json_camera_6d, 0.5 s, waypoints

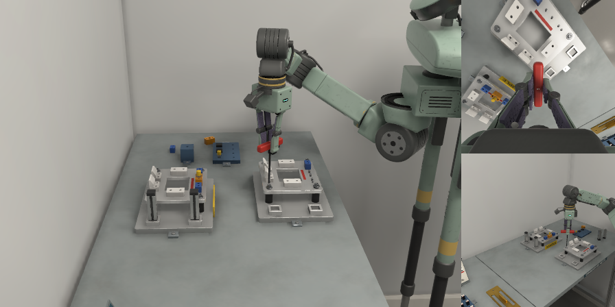R 97 -24 1274, 0 92 40, 71 28 -65, 14. Base. Camera 669, -1 -92 -40
{"arm": {"position": [0.097, -0.024, 1.274], "rotation": [0.708, -0.286, 0.646, 0.706, 0.280, -0.650], "gripper": 0.014}, "base": [0.000, 0.000, 0.000]}

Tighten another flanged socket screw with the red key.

{"arm": {"position": [0.097, -0.024, 1.274], "rotation": [-0.262, -0.388, 0.883, 0.965, -0.111, 0.238], "gripper": 0.000}, "base": [0.000, 0.000, 0.000]}
